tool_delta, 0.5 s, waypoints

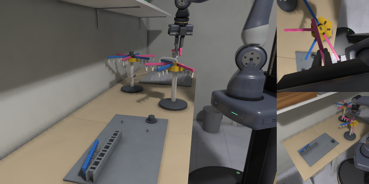R 203 95 986, -1 99 17, 99 -1 10, 11. Base. Camera 1178, 0 31 95, 100 0 0

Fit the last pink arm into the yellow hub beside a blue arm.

R611558547478518586489 B500500500
